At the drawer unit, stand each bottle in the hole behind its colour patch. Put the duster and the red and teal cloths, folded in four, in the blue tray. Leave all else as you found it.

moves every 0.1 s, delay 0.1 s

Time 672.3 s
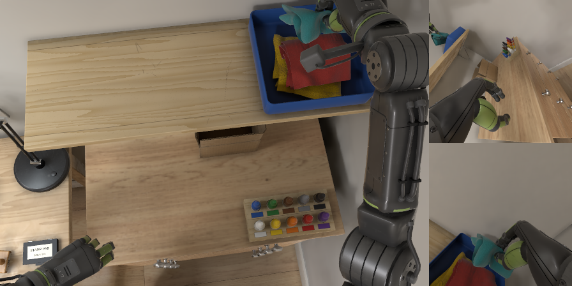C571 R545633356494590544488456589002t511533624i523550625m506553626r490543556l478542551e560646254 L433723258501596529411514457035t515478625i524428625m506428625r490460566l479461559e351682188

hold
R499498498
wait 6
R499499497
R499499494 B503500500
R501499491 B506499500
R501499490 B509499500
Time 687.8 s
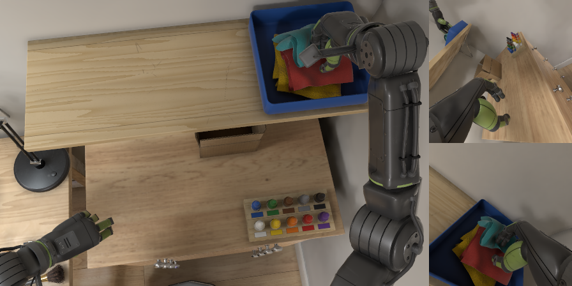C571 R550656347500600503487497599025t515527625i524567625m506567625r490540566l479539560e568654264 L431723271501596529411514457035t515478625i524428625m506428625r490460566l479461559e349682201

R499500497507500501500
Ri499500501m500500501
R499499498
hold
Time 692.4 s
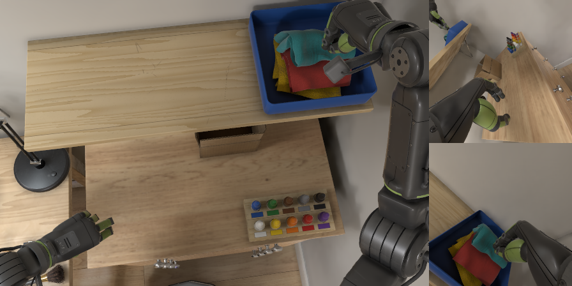C571 R551644346498599517473483595000t516545625i525552626m506550625r490541562l479540556e571652262 L431723271501596529411514457035t515478625i524428625m506428625r490460566l479461559e349682201

Rt500500499i499497499m499499500r500500501
Rt500502499m499499500r500500499l500501499
Rt500502499r500500498l501500498
Rt500495501i500504501m500506501r500500499l501500499
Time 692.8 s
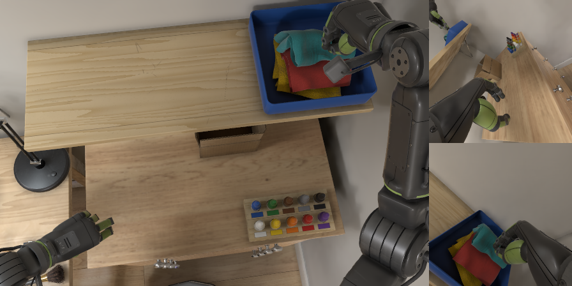C571 R551644346497599517473483595000t516545623i524552626m505550625r490541564l478539558e571652262 L431723271501596529411514457035t515478625i524428625m506428625r490460566l479461559e349682201

Rt500482501i502514501m501519502r500500501l500500501
Rt500474501i501519501m500523501r500500502l500500502
Rt500479500i500517500m500516499r500500502
Ri498511499m500509499l500500501
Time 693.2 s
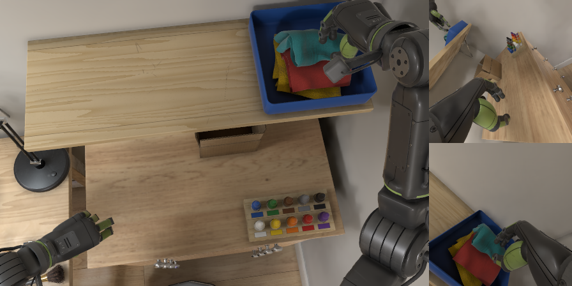C571 R551644346497599517473483595028t516525624i526567627m506569626r490541565l479539559e571652262 L431723271501596529411514457035t515478625i524428625m506428625r490460566l479461559e349682201

hold
Rt499500500i499502499
hold
hold
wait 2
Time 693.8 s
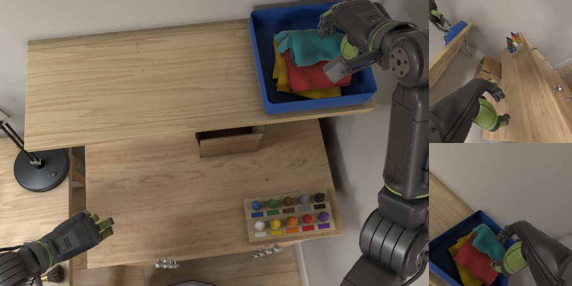C571 R551644346497599517473483595041t515519624i524575625m506575626r490541565l478539559e571652262 L431723271501596529411514457035t515478625i524428625m506428625r490460566l479461559e349682201

hold
R498499499
R498499499498501500500
R497499499497502499500
R496499499496503499500
R495500499494504499500
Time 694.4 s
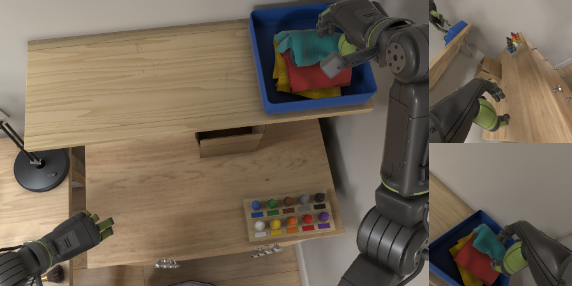C571 R550644346498599514475486596041t515519624i524575625m506575626r490541565l478539559e569651263 L431723271501596529411514457035t515478625i524428625m506428625r490460566l479461559e349682201

R493500499493504499500
R493501500493505499500
R494501500493505499500
R494502500492505499500
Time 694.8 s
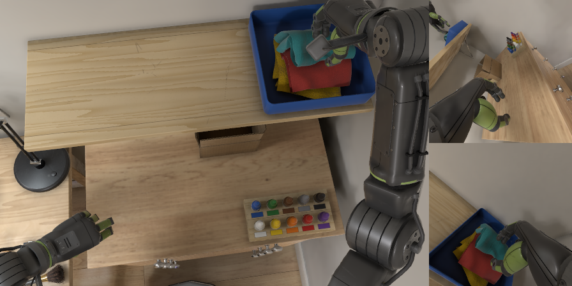C571 R548645346500600503482497598041t515519624i524575625m506575626r490541565l478539559e563647265 L431723271501596529411514457035t515478625i524428625m506428625r490460566l479461559e349682201

R494503500493505499500
R495510499496503500500
R497516499
R499517499500500500500e510513500
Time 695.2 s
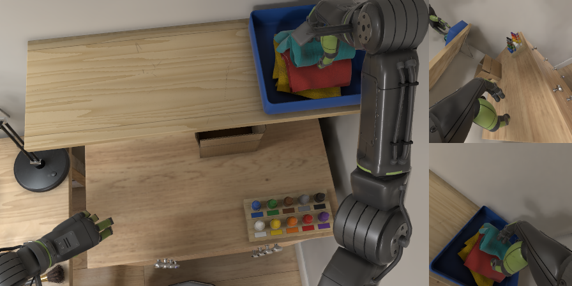C571 R545649346501600495487505599041t515519624i524575625m506575626r490541565l478539559e558644266 L431723271501596529411514457035t515478625i524428625m506428625r490460566l479461559e349682201

R500514499
R500510499
R499506499
R499502498
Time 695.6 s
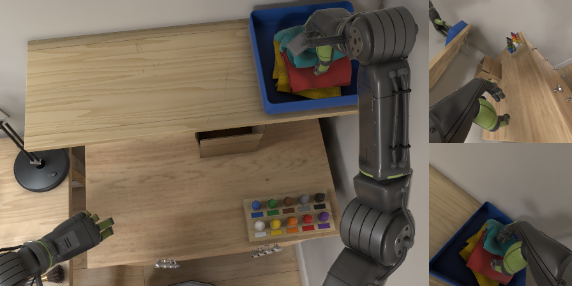C571 R545654347501600495487505599041t515519624i524575625m506575626r490541565l478539559e562649266 L431723271501596529411514457035t515478625i524428625m506428625r490460566l479461559e349682201

hold
hold
Rm501499499
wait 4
R499499500t500505500i500495500m499496501
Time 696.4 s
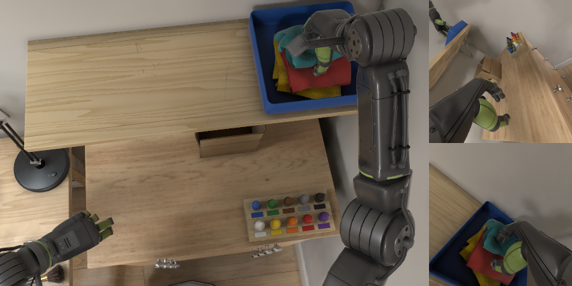C571 R545655347501600495487505599040t515519624i524575625m507574625r490541565l478539559e563650266 L431723271501596529411514457035t515478625i524428625m506428625r490460566l479461559e349682201

R499499501
R499500502i500495500m500495500
R499500502t500504500i500495500m500494500
R499499502i500495500m500495500
